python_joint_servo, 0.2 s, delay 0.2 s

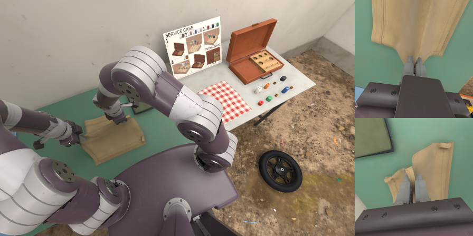R joints -43 30 18 94 -11 31 -42, 401 97 151, 16 1 -99, -99 -7 -16, 12. L joints 21 14 23 118 8 17 -114, 380 301 149, 14 1 -99, -99 -7 -14, 7. Torso joints 701. Base. Camera 1 -24 777, 42 -19 -89, -40 -92 0
right.servo_j([-0.746, 0.521, 0.307, 1.645, -0.185, 0.549, -0.741])
right.gripper.move(0.012)
left.servo_j([0.361, 0.245, 0.409, 2.059, 0.141, 0.292, -1.990])
left.gripper.move(0.007)
torso.move(0.701)
base.move(0.000, 0.000, 0.000)

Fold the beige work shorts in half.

right.servo_j([-0.756, 0.463, 0.295, 1.665, -0.240, 0.572, -0.690])
right.gripper.move(0.007)
left.servo_j([0.368, 0.173, 0.387, 2.082, 0.177, 0.321, -2.028])
left.gripper.move(0.006)
